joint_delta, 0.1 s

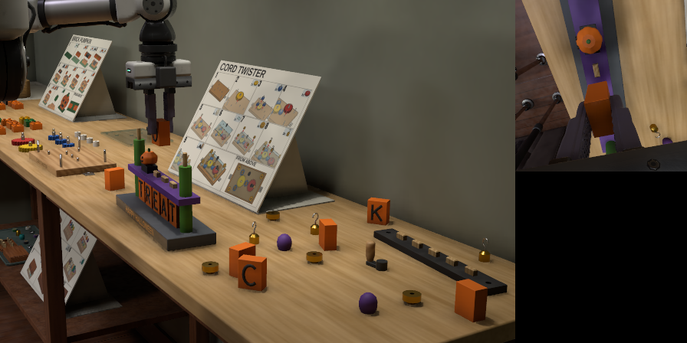R joints -91 96 81 124 80 94 59, 588 185 186, 0 -1 -100, 100 -4 0, 21. Torso joints 654. Base. Camera 16 -1101 434, 51 83 -23, 86 -52 0

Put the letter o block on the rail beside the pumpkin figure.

R488494511492515502547479 B500500500
